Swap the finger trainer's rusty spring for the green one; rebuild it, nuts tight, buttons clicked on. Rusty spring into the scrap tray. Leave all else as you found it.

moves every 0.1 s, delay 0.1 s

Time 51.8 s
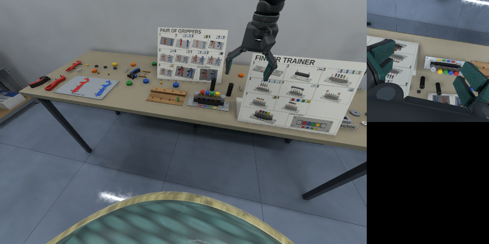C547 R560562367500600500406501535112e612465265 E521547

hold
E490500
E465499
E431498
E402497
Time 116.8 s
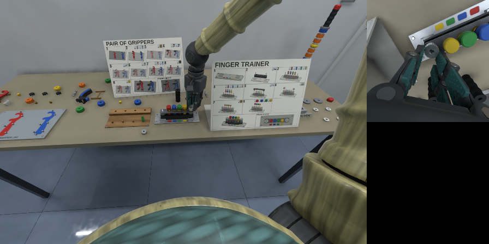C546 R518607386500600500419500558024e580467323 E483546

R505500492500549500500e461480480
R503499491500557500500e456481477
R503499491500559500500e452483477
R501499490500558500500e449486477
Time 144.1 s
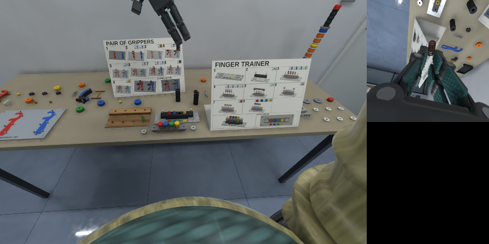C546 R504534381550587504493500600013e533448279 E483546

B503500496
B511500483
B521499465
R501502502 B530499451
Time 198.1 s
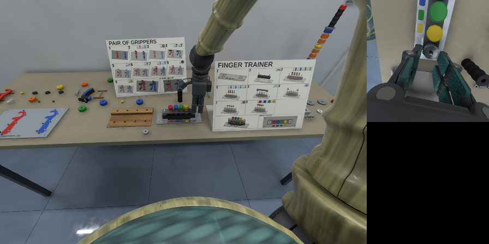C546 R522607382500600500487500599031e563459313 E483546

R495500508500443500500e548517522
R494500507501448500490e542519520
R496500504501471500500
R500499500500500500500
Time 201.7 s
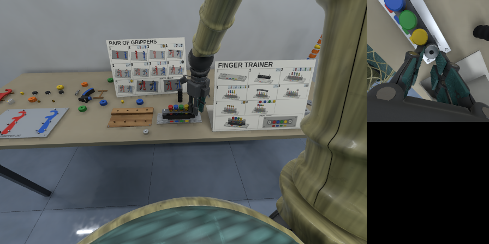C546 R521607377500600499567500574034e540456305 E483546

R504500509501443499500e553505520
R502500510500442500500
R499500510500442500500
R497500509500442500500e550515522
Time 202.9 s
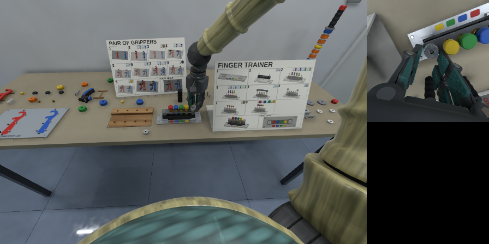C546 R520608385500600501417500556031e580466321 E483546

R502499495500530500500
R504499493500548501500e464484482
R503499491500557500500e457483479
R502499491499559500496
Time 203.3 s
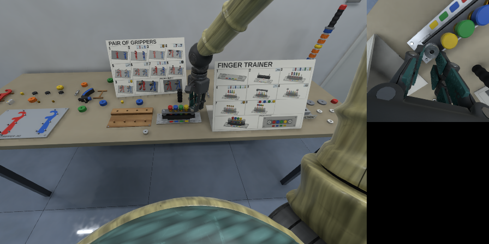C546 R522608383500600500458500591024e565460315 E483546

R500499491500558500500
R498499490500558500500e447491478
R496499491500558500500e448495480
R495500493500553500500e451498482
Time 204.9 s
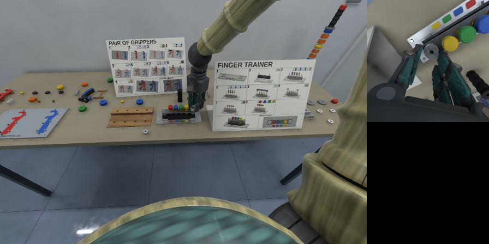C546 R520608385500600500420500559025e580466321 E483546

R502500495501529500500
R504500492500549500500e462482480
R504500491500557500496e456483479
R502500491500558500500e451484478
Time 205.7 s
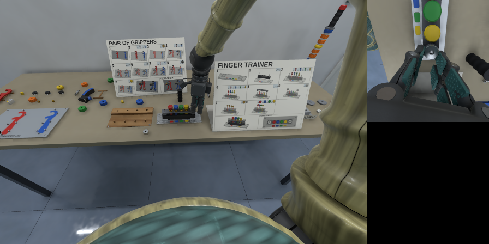C546 R522608379500600500545500589024e543456306 E483546

R497499496500529500500
R500500500500500500510
R504500504500471500507
R505500507500451500500e546502516
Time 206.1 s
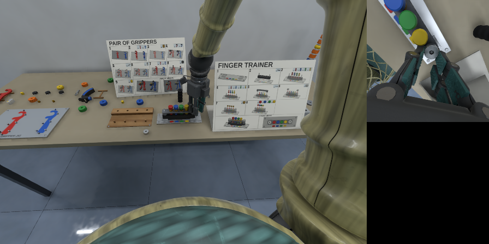C546 R521608378501600500560500580031e541456305 E483546

R503500509500443500500e554506520
R502500510500442500500e553509521
R499500510501442499500e551512521
R497500509501442500500
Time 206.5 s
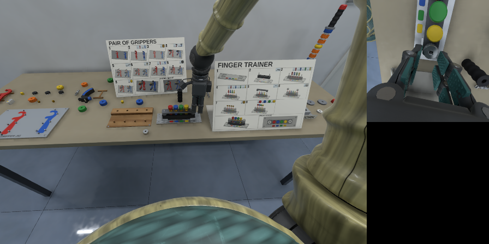C546 R522608382501600500476500597031e564459314 E483546

R496500508500443500500
R495500507500447500490e541519521
R496500504500471500500e523512512
R499500500500501500500
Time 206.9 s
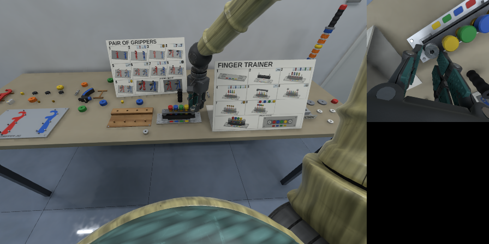C546 R520608385500600500419500559024e580466322 E483546

R502500495500529500500e478489489
R504500493500549500500e462482481
R504500491500557500496e453481478
R503499490500559500500e449484478
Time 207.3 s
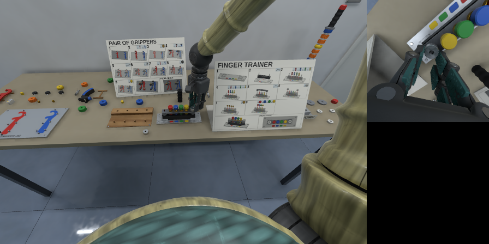C546 R522608383500600500458500591024e566460315 E483546

R500499490500558499500e447487478
R498499491499558499500
R496499491500558500500
R495500493500553500500e451497482
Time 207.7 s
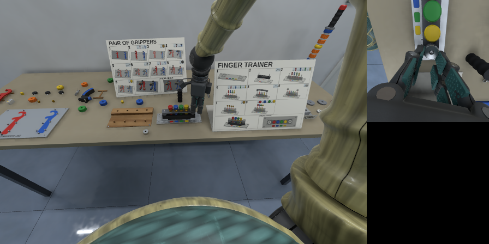C546 R522608379500600499545500589024e543456306 E483546

R497500496500529500500e475500491
R500500500500500500510e501500500
R503500504500471500507e527500510
R505500507500451500500e545502517
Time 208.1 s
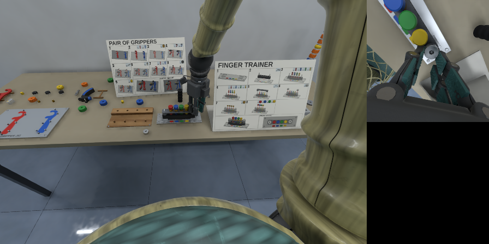C546 R521608377501600500567500574027e541456305 E483546

R504500509500443500500e552505520
R502500510500442500500e552509520
R499499510500442499500e551512521
R497500509501442500500e550515522
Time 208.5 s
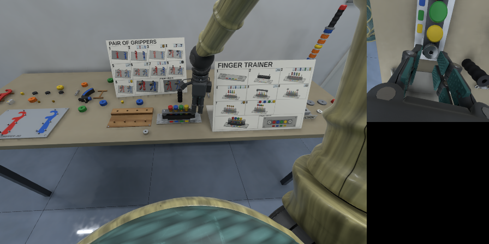C546 R522608381500600500487500599031e564459314 E483546

R495500509500442500500e548518522
R495500507500447500490e542520521
R497500504500472500500e523511510
R500500499500501500500
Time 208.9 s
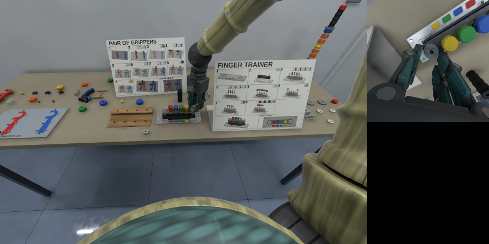C546 R520608385500600500420500559024e580467322 E483546

R502500495500529500500e477489489
R504500493500549500500e461482481
R504500491500557500496e453481478
R502499491500558500500e450484478
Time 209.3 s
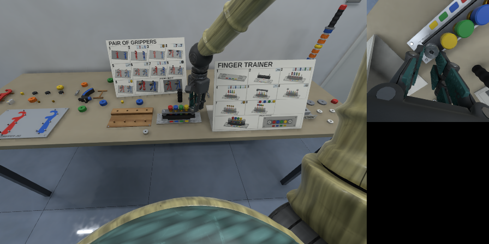C546 R522608382500600500469500595024e566460315 E483546

R500499490500558500500e447487479
R498499491500558499500e446491479
R496499491499558499500
R495500493500553500500
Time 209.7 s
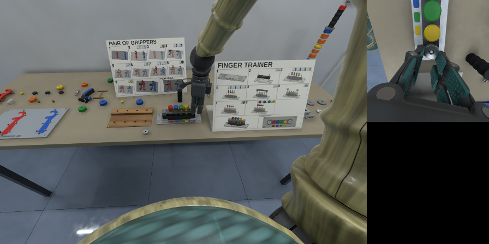C546 R522608379500600500545500589024e543456306 E483546

R497500496500529500500
R500500500500500500510
R503500505500471500507e529500510
R505500507500451500500e548502517
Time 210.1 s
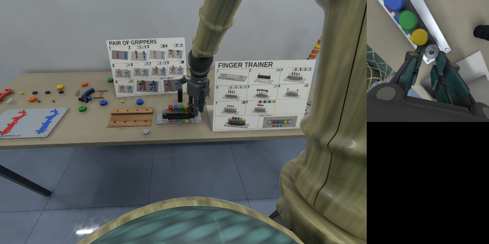C546 R521608377501600500567500574032e541456305 E483546

R504500509500443500500e553505520
R502500510500442500500e553509521
R499500510500442499500e551512521
R497500509501442500500e550515521
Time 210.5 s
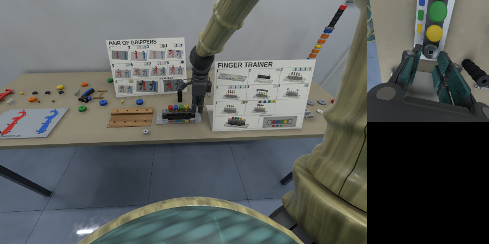C546 R522608382500600500487500599031e564460314 E483546

R495499508500442500500e548518522
R494500507500447500500e542520521
R496500504500468500500e525513513
R499500501500489500500e509505504
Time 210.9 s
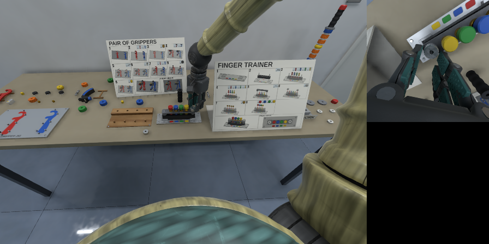C546 R520608385500600500419500559031e581467322 E483546

hold
hold
R500499500500502500482
R500499499500504500500
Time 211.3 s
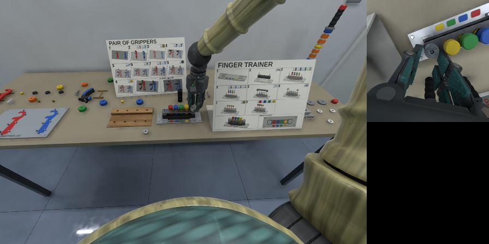C546 R520608385500600500417500555031e581467322 E483546

R500499498500508500500
R501499498500513500500
R502499498500517500500e488493494
R502499498500519500500
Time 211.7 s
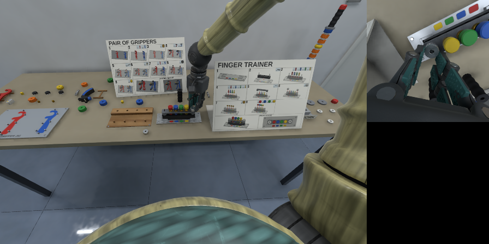C546 R521608385500600500426500567024e577465320 E483546

R502499497500519500500
R501499497500518500500e486494492
R501499497500518500500
R501499497500518500500
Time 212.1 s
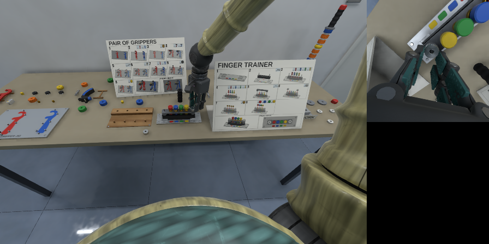C546 R522608384500600500448500586024e571462317 E483546

R501499497500519500500e486494493
R500499497500519500500
R500499497500518500500
R500499497500518500500
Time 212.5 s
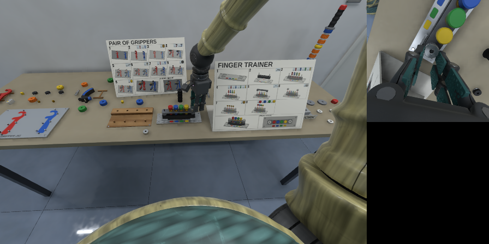C546 R522608382500600500475500597024e564459314 E483546

R500499497500519500500e485495493
R499499497501518500500
R499499498501513500500
R499499499500508500500
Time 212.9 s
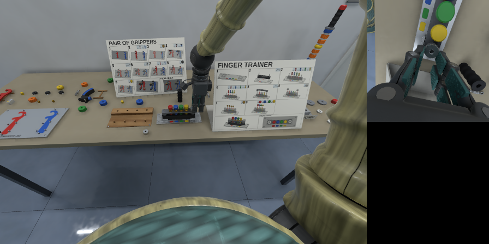C546 R522608381500600500502500600024e557458311 E483546

R499500500500506500500
R499500499501506500500
R499500499501506500500
R499500500500506500500e498499498
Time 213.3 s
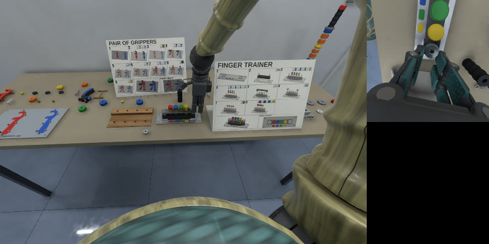C546 R522608380501600500512500599024e554457310 E483546

R499500500500506500500
R499500499501506500500
R499499499501506500500
R499499500500506500500
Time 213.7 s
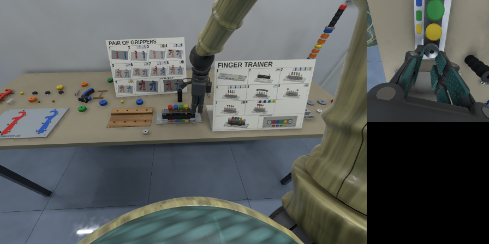C546 R522608380501600500522500597024e552457309 E483546

R499500500500506500500
R499500499501507501500
R499500499501511500500
R498500498500515500500
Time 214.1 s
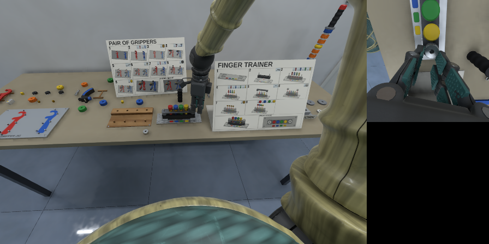C546 R522608379500600500532500595024e549456308 E483546

R498500499500513500500e490499497
R499500499501509500500
R499500500501506500500
R499500500501506500500
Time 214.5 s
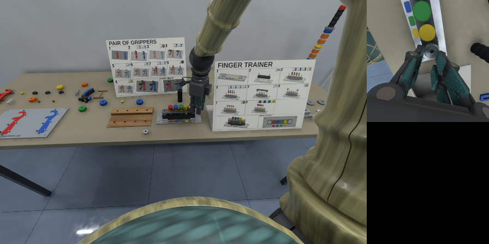C546 R522608378500600500548500588024e545456306 E483546

R499500500500506500500
R499500500500507500500
R498500499501511500500
R498500499501515500500
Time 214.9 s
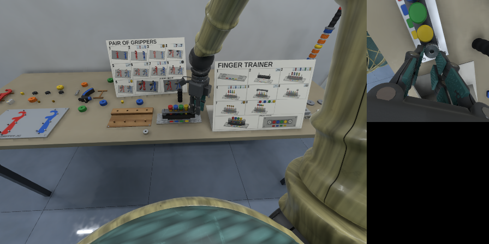C546 R521608378500600499557501582024e541456305 E483546

R498500499501513500500
R498500500501509500500e494500498
R499500500501506500500
R499500500500506500500
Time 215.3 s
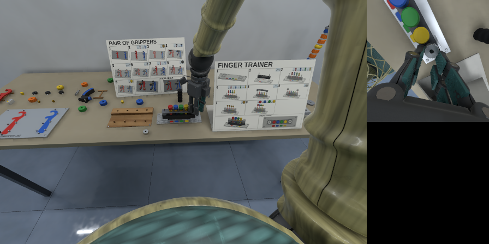C546 R521608377500600499571500570024e538456304 E483546

R499500500500506500500e489501497
R499500500501505500500
R499500500501503500500
hold
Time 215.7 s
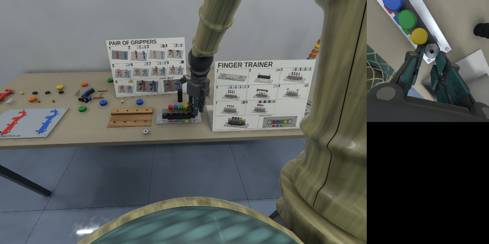C546 R521608377500600499577500564024e535456303 E483546

hold
R500500501501496500510
R501500502501488500507
R503500505500469500500
